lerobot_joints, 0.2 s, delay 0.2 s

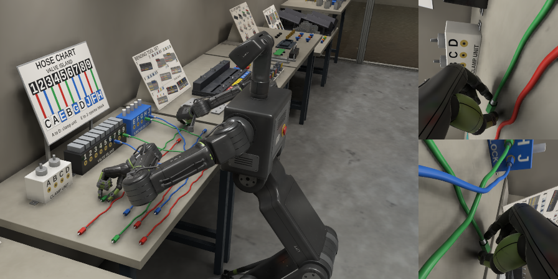R joints 69 72 -93 115 13 -77 51, 472 -446 863, 7 -67 -74, 100 0 9, 10, tips 12 30 124, 15 65 125, 6 43 75, -10 41 66, -21 39 60. L joints 62 48 -86 120 11 -102 53, 471 283 863, 10 66 -74, -100 5 -8, 10, tips 12 -29 124, 15 -65 126, 6 -43 75, -10 -40 67, -22 -39 60. Torso joints 392. Base. Camera -368 1544 1804, 31 -85 -43, -93 -36 5
{"right_j1.pos": 68.5, "right_j2.pos": 71.6, "right_j3.pos": -93.5, "right_j4.pos": 115.5, "right_j5.pos": 13.1, "right_j6.pos": -77.2, "right_j7.pos": 51.3, "right_grip.pos": 10, "right_thumb_x.pos": 12.3, "right_thumb_y.pos": 29.5, "right_thumb_z.pos": 124.2, "right_index_x.pos": 15.2, "right_index_y.pos": 65.2, "right_index_z.pos": 125.5, "right_middle_x.pos": 6.2, "right_middle_y.pos": 43.2, "right_middle_z.pos": 74.6, "right_ring_x.pos": -9.8, "right_ring_y.pos": 40.5, "right_ring_z.pos": 66.4, "right_little_x.pos": -21.4, "right_little_y.pos": 38.8, "right_little_z.pos": 59.8, "left_j1.pos": 62.1, "left_j2.pos": 48.1, "left_j3.pos": -86.2, "left_j4.pos": 119.6, "left_j5.pos": 10.8, "left_j6.pos": -102.5, "left_j7.pos": 52.8, "left_grip.pos": 10, "left_thumb_x.pos": 11.8, "left_thumb_y.pos": -29.5, "left_thumb_z.pos": 124.1, "left_index_x.pos": 15.4, "left_index_y.pos": -64.9, "left_index_z.pos": 125.5, "left_middle_x.pos": 6.3, "left_middle_y.pos": -43.2, "left_middle_z.pos": 74.6, "left_ring_x.pos": -9.8, "left_ring_y.pos": -40.1, "left_ring_z.pos": 66.6, "left_little_x.pos": -21.5, "left_little_y.pos": -38.7, "left_little_z.pos": 60.0, "t1.pos": 391.9, "forward.pos": 0.0, "left.pos": 0.0, "turn_left.pos": 0.0}

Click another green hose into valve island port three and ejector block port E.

{"right_j1.pos": 68.3, "right_j2.pos": 71.7, "right_j3.pos": -93.6, "right_j4.pos": 115.3, "right_j5.pos": 13.0, "right_j6.pos": -76.9, "right_j7.pos": 51.5, "right_grip.pos": 1, "right_thumb_x.pos": 15.0, "right_thumb_y.pos": 38.2, "right_thumb_z.pos": 124.7, "right_index_x.pos": 16.4, "right_index_y.pos": 56.5, "right_index_z.pos": 125.5, "right_middle_x.pos": 6.1, "right_middle_y.pos": 43.4, "right_middle_z.pos": 75.0, "right_ring_x.pos": -9.8, "right_ring_y.pos": 40.6, "right_ring_z.pos": 66.6, "right_little_x.pos": -21.3, "right_little_y.pos": 39.2, "right_little_z.pos": 59.4, "left_j1.pos": 61.9, "left_j2.pos": 48.3, "left_j3.pos": -86.4, "left_j4.pos": 119.5, "left_j5.pos": 10.6, "left_j6.pos": -102.1, "left_j7.pos": 52.9, "left_grip.pos": 0, "left_thumb_x.pos": 15.3, "left_thumb_y.pos": -38.5, "left_thumb_z.pos": 124.6, "left_index_x.pos": 16.5, "left_index_y.pos": -56.0, "left_index_z.pos": 125.5, "left_middle_x.pos": 6.2, "left_middle_y.pos": -43.4, "left_middle_z.pos": 75.0, "left_ring_x.pos": -9.9, "left_ring_y.pos": -40.2, "left_ring_z.pos": 65.9, "left_little_x.pos": -21.3, "left_little_y.pos": -38.7, "left_little_z.pos": 60.1, "t1.pos": 391.7, "forward.pos": -0.1, "left.pos": 0.1, "turn_left.pos": 0.0}
